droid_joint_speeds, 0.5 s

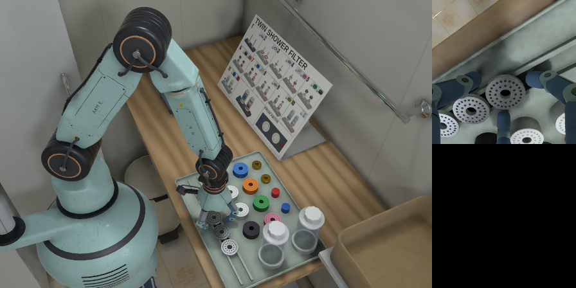R joints 114 31 134 21 20 -78, -170 -323 872, 0 0 -100, 57 -82 0, 60, tips 0 -38 146, 33 19 147, -33 19 147. Torso joints 278. Base. Camera -811 -107 1950, 63 -22 -75, -32 -95 1

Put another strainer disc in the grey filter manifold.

[0.00, 0.01, 0.00, 0.00, 0.00, 0.00, 0.66, 0.000, 0.014, 0.000, -0.010, -0.007, 0.000, 0.014, -0.006, 0.000, 0.000, 0.000, 0.000, 0.000]
